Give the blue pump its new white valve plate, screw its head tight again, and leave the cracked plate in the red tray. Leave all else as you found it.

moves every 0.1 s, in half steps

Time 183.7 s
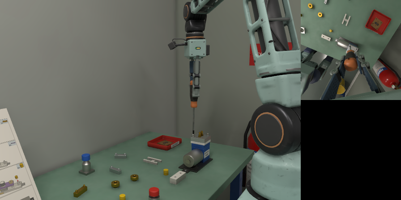C508 R540530493500600499483501598030e561449410

R496500500502384501500
R496500500502390501500
R496502500500432500500
R497506501500484500500
R502508501500546500500
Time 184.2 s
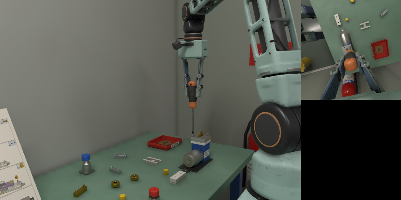C508 R539530494500600500422500562030e562449410

R505508498500594500500
R505508498500614500500
R504508495500618500500
R505508493500620500500
R503508497498620499500
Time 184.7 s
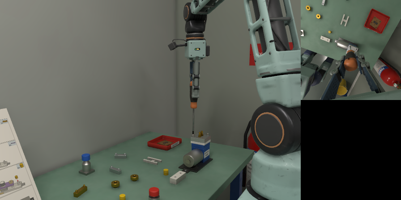C508 R540530493500600501509499600030e561448408

R501508498498620499500
R498508495500620500500
R500508496500618500500
R497508497500620500500
R497508497500622500500
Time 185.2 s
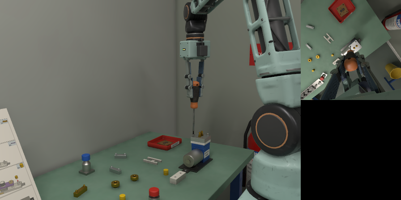C508 R540530492500600500593500536030e560448408

R497508497500622500500
R501508498499620502500
R496508499500618500500
R497508497500620500500
R496508499500620500500
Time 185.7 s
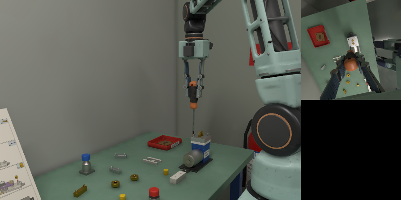C508 R539530491500600500580500441030e559448406

R495506502498620499500
R495506502498620499500
R495506502500620500500
R495506502500620500500
R496506505500618500500
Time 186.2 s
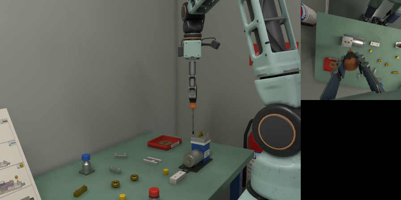C508 R538530492500600500472500404030e556448407

R496506505500612500500
R499506504500570500500
R499506502500526500500
hold
hold
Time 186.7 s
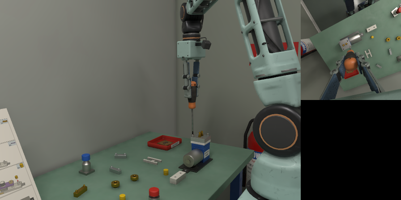C508 R538530492500600500427500432030e554449408

R500500500
R501496498500494500500
R501494496500452500500
R502496494500406500500
R502498494500386500500
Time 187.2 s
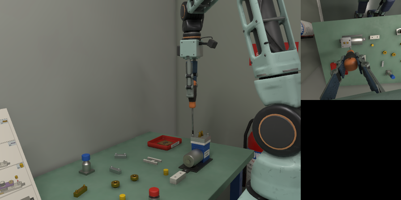C508 R538530492500600500466500406030e556448407

R501500496498384499500
R503500497498384499500
R503500497498384499500
R506500496500384500500
R507500498500382500500
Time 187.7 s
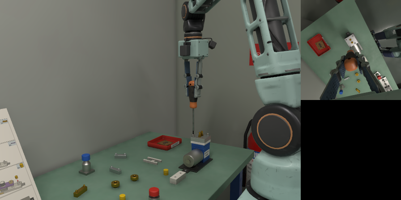C508 R539530491500600500569500427030e558448406

R506498500500384500500
R505498504498382499500
R505500504498382499500
R506502502500384500500
R503500503500382500500
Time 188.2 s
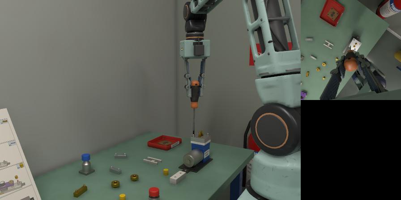C508 R540530491500600500598500518030e560448407

R502498505500382500500
R502500505500384500500
R502500505500384500500
R498500506500382500500
R498500506500382500500
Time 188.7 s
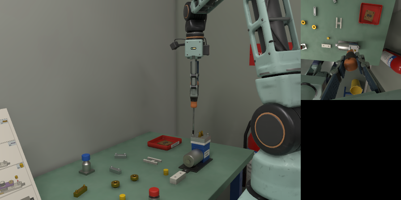C508 R540530493500600500516500599030e561448409

R499500504500384500500
R496500505500382500500
R494500504500384500500
R493500502500390500500
R497502497502432501500
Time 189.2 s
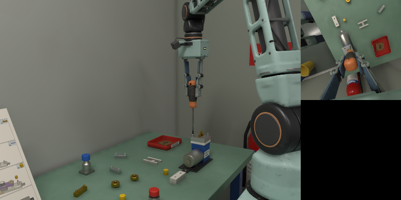C508 R539530494500600500423500564030e562449410

R501506498
R500504500500496500500
hold
hold
hold
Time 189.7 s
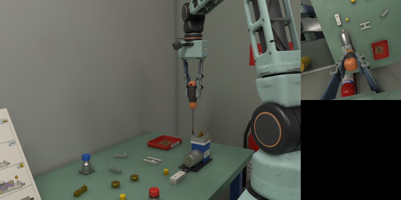C508 R539530494500600500420500560030e562449410

R502506501500540500500
R504510500500580500500
R504510500500596500500
R505510498500596500500
R504510500498596499500
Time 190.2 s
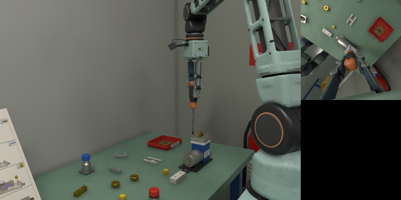C508 R540530493499600500481500598030e561448409

R504510500498598499500
R499510497499598497500
R500510494501596498500
R503510493500596500500
R504510495499596502500
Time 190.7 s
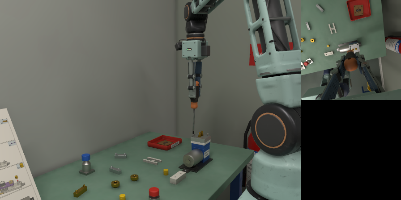C508 R541530492499600501565500576030e561448408

R499510497498598499500
R497510497498596499500
R497510497498596499500
R497510497498596499500
R496510499498596499500
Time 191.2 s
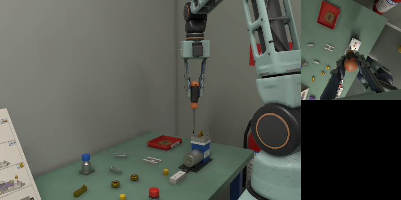C508 R540530491500600500600500497030e560448407

R495510496500596500500
R495510496500598500500
R494510500498598499500
R497510501497596501500
R497508503497596501500
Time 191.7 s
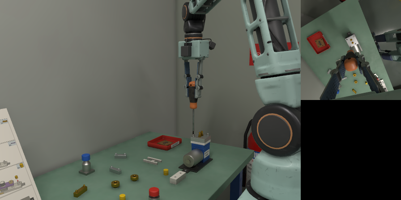C508 R539530491500600500560501420030e558448407

R496508500500598500500
R496508500500596500500
R496508500500596500500
R496508505498594499500
R497508507498596499500
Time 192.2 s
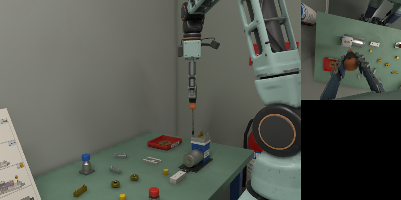C508 R538530492500600500475500403030e556448407

R498508506500596500500
R500508504500596500500
R500504504500588500500
R499504502500558500500
hold
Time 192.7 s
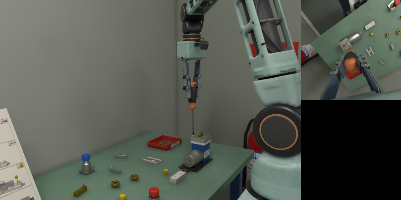C508 R538531493500600500419500442030e554449408

hold
hold
R500500500
R498496499500492500500
R499494497500452500500
R500496496500408500500
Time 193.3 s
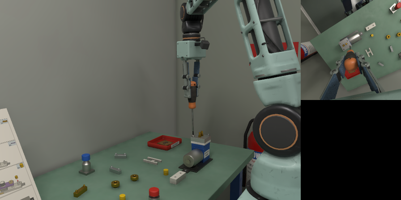C508 R538530492500600500428500431030e554449407

R500498496498386499500
R500500496498384499500
R503500493500382500500
R507500494499382502500
R504498495500384500500
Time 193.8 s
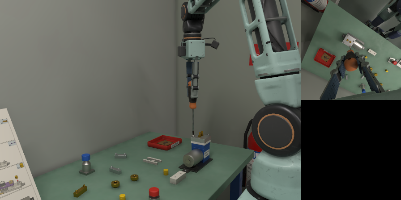C508 R538530491500600500529500404030e558448407

R504500501498386499500
R506500500498384499500
R507500498500382500500
R506498500500382500500
R506498502500382500500
